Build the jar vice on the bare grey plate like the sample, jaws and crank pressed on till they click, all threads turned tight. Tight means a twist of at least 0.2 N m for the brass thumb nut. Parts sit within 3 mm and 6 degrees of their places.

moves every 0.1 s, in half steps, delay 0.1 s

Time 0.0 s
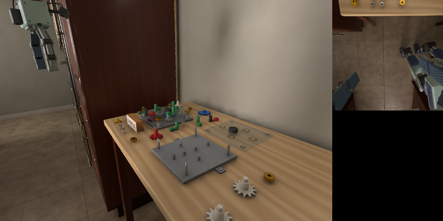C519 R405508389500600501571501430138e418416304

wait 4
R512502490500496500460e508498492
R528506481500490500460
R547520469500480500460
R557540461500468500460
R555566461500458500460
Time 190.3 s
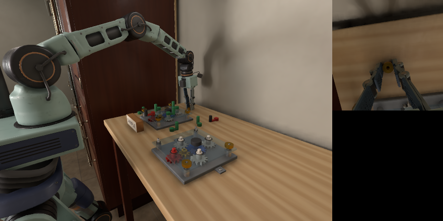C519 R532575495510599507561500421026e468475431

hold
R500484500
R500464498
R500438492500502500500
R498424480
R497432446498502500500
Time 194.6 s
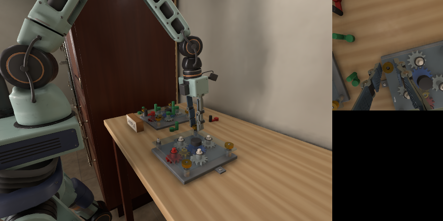C519 R527565404510599506551500414036e462431386

R500500500496486506500
R498500500488458516500
R500500498486430516500
R500500498494406508500
R500500498500392502500
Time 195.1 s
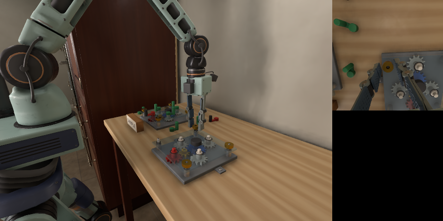C519 R527565404501600501574499433036e465434387

R500500500500390500500
R500500502500388498500
R500500500500390500500
R500500500500390500500
R500500500500388500500
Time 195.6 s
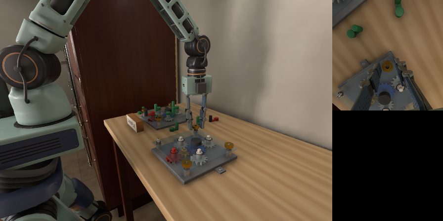C519 R527564404501600500596499530036e468435378

R500500500502388500500
R500500500500388500500
R500500500500398500500
R500500502500416500500e506506480
R500500500500446500481
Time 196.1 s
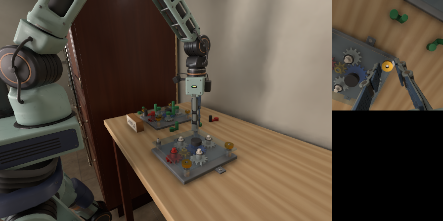C519 R527564404501600500523499597036e471436369

R500500500500476500500
hold
hold
hold
hold
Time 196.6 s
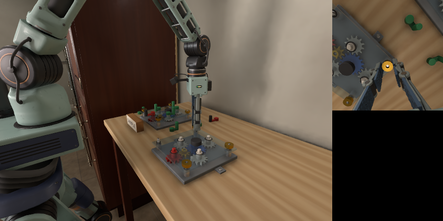C519 R527564404501600500499500600026e472437367

hold
hold
R500500502500526500500
R502500502500558502500
R502500502502584500500
R502500502500600500500
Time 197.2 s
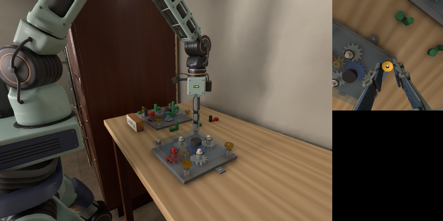C519 R527564404500600500527500596026e471436369

R502500502500608500500
R502500504500610500500
R502500504500612500500
R502500504500610498500
R502500504500610498500
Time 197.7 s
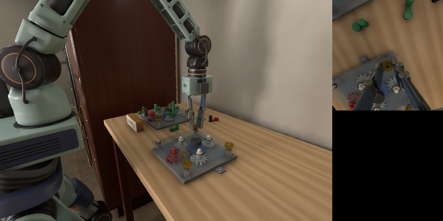C519 R527565404500600501596500526026e469435377

R502500504500610500500
R502500504500610500500
R504500504500610498500
R504500504500610498500
R504500504500610500500
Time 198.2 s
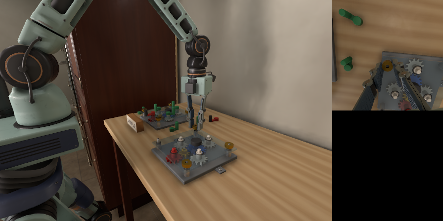C519 R527565404500600501572500431026e466434386

R504500504500612500500
R504500502500612498500
R504500502500610498500
R504500502500610498500
R504500502498612498500e487510546
